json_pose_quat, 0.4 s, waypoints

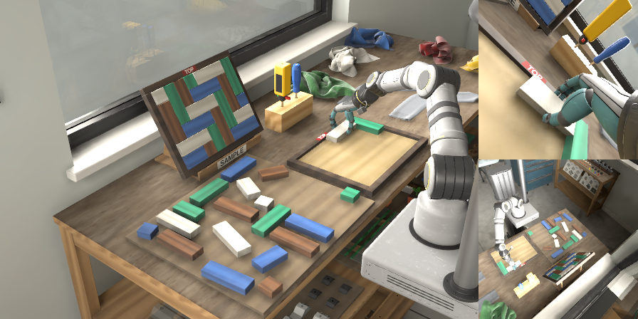R 537 -338 33, 4 1 -100, 100 -1 4, 40, tips 13 12 105, 18 64 105, 3 64 105. Base. Camera -294 1177 959, 55 -65 -52, -78 -63 -3
{"arm": {"position": [0.537, -0.338, 0.033], "rotation": [0.011, 0.710, 0.703, 0.017], "gripper": 0.040, "thumb": [0.013, 0.012, 0.105], "index": [0.018, 0.064, 0.105], "middle": [0.003, 0.064, 0.105]}, "base": [0.000, 0.000, 0.000]}

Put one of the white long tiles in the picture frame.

{"arm": {"position": [0.546, -0.338, 0.033], "rotation": [0.010, 0.708, 0.706, 0.013], "gripper": 0.053, "thumb": [0.013, 0.007, 0.105], "index": [0.018, 0.072, 0.105], "middle": [0.003, 0.074, 0.105]}}
